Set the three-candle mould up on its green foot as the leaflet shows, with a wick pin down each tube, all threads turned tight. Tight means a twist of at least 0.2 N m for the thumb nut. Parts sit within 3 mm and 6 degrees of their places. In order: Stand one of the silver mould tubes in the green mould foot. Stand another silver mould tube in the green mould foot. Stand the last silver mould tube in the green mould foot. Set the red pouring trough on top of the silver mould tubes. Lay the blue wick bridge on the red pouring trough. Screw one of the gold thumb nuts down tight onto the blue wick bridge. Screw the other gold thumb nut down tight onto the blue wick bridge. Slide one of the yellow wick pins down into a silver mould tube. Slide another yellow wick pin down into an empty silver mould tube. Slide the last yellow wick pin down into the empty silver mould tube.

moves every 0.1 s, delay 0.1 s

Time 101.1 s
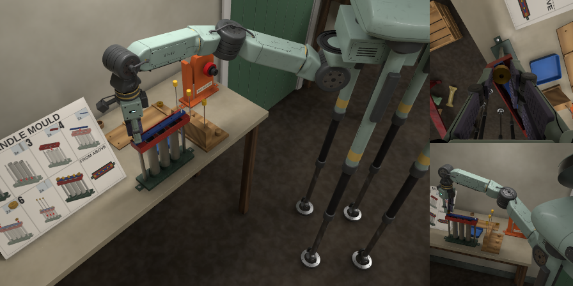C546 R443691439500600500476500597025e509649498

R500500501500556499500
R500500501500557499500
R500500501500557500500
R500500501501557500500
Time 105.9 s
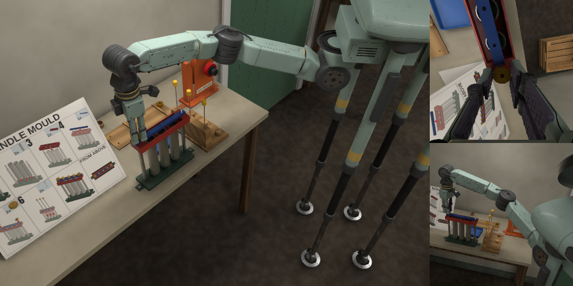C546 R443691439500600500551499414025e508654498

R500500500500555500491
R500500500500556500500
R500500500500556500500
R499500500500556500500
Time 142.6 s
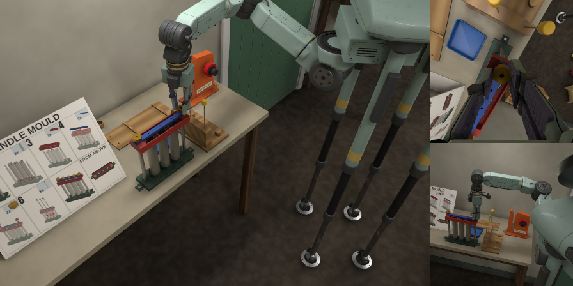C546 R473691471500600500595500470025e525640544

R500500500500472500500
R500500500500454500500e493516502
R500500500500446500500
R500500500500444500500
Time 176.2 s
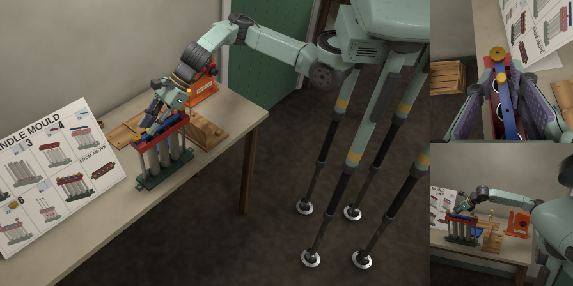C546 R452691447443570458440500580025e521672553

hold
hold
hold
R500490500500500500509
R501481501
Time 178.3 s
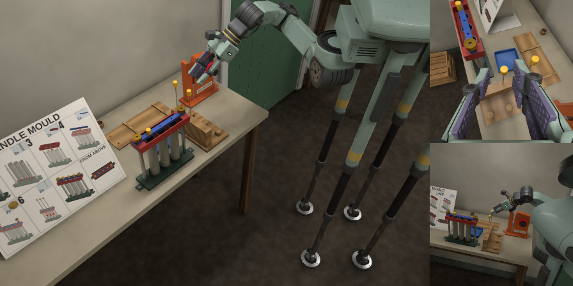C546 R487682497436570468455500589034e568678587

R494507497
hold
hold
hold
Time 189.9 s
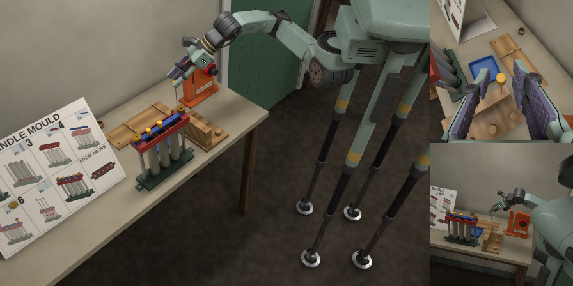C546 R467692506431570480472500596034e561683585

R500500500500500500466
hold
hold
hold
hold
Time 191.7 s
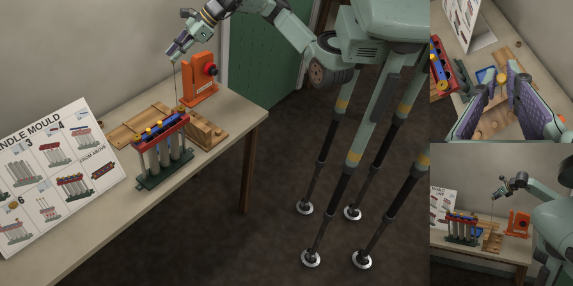C546 R467663505432570477468500595015e556665581

R485458482500485501500
R481466473500483501500
R481473466500482501500e466493477
R485476460500482500500
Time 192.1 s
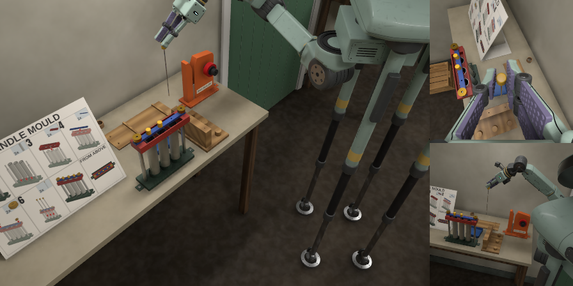C546 R461648497439570464449500586015e548660576

R495479458500482500500
R504479456500482501500
R512482457499482501500
R516487458499483500500
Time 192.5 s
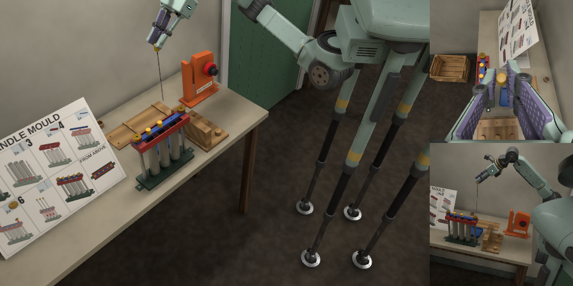C546 R460639479450570449428499570015e535655565

R517497464499486500500
R515507473500491500500
R510513484500495500500
R504514494
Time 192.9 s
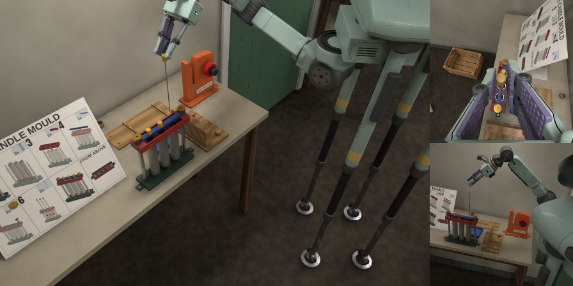C546 R467639465460570441417500556015e529655559

R501510499
hold
hold
hold
hold
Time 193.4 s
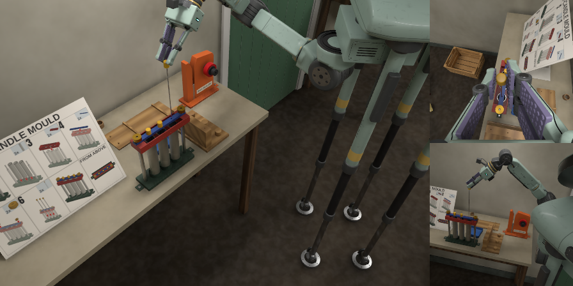C546 R467642464461570440416500555015e529657559

R499501500
R499503500
R499504500
R500505501
R500505501
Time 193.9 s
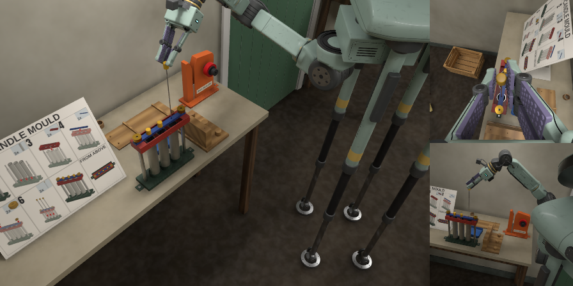C546 R467643464461570441417500555015e529658559

R500504500
hold
hold
hold
R500508500
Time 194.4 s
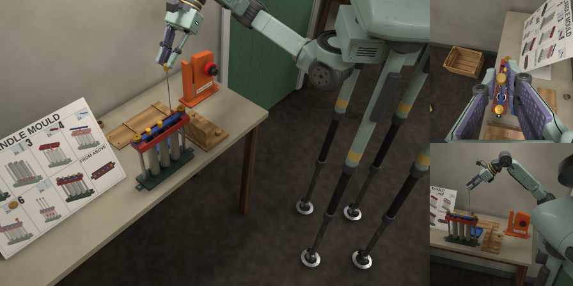C546 R467645464461570441417500555015e529659560

R500519500
R500530500
R500537500e502527508
R500540500
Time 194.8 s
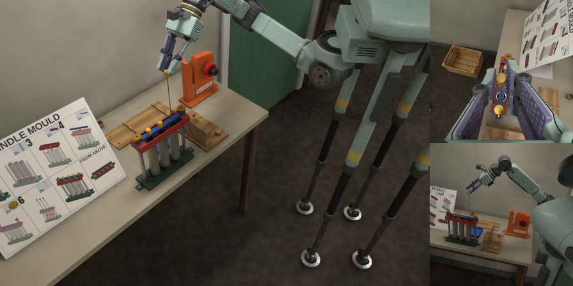C546 R467652464461570441417500555015e530663562

R500542500
R500542501500499499500
R500541501
R500542500
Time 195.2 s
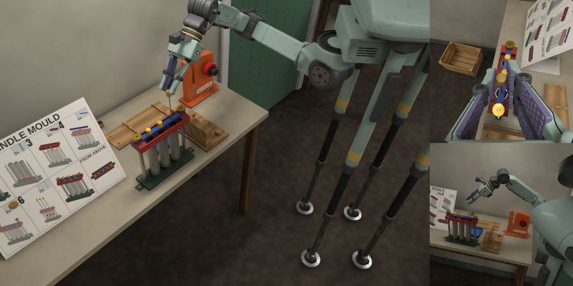C546 R467670464461570440416500555015e531676565

R500540500
R500532500
R501523500
R500515500
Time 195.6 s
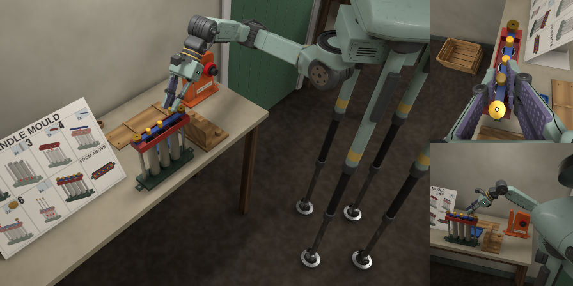C546 R467686464462570440416501554015e534686568

R500511500
hold
R501502500
hold
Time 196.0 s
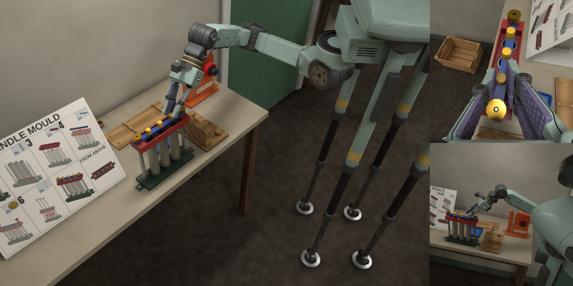C546 R467691464462570440416501555015e535689568

R500500500
R500500500500500500510
hold
hold
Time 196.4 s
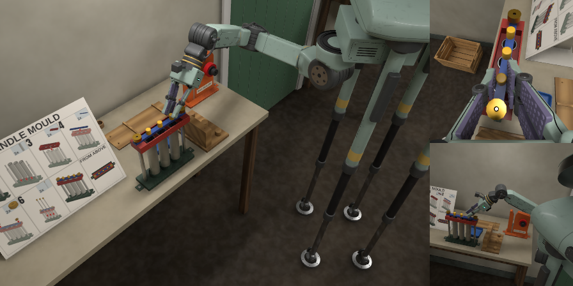C546 R467691464461570440416500555022e535689568

hold
hold
hold
R500491500
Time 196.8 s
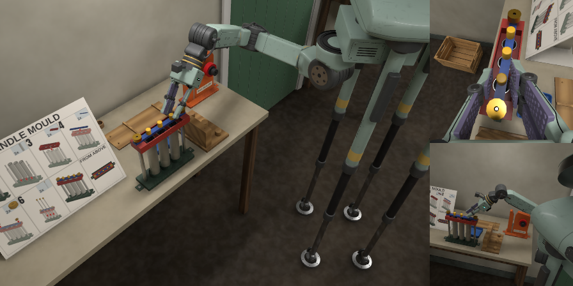C546 R467691464461570440416500555025e535689568

R500482501500500500540
R503471505500500500540
R507465510500500500540
R511462517499500500540e506483506
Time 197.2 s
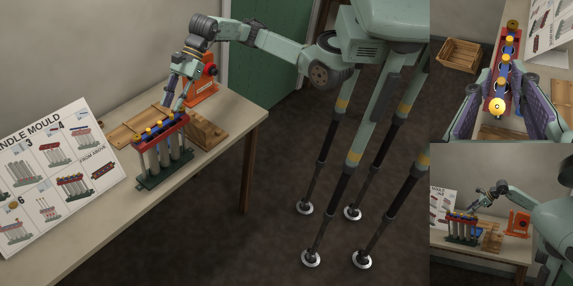C546 R468682466461570440416500555032e535685568

R515462523500500500534e509486508
R516464525500500500500
R515469522
R511477517
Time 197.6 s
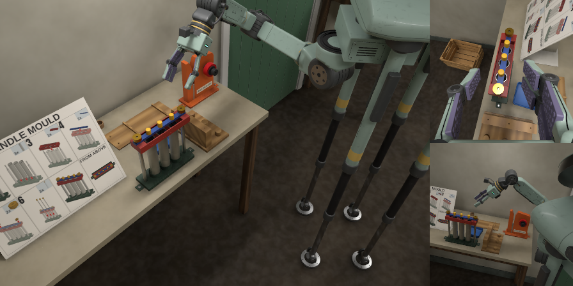C546 R474666475461570440416500555067e538678572

R507486511
R503494505
hold
hold
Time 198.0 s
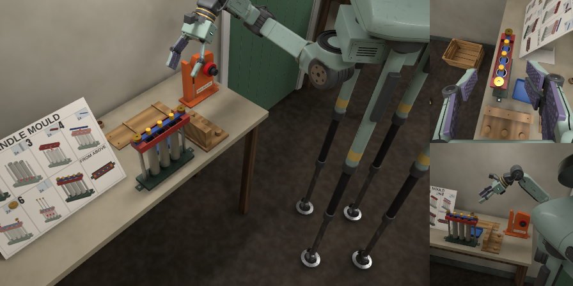C546 R477661479461570440416500555070e541675574

R500500500
hold
hold
hold
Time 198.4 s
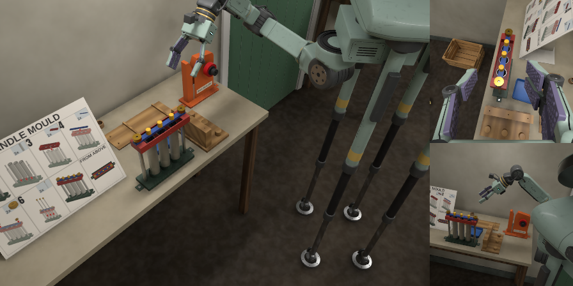C546 R477661479461570440416500555070e541675574

hold
hold
hold
hold
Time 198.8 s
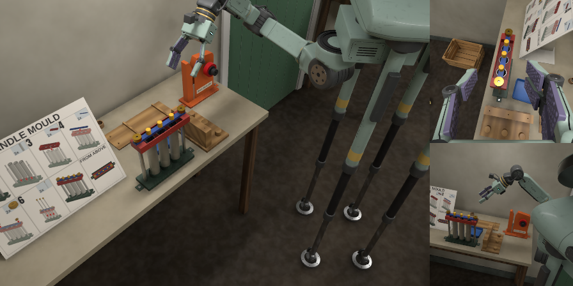C546 R477661479461570440416500555070e541675574

done
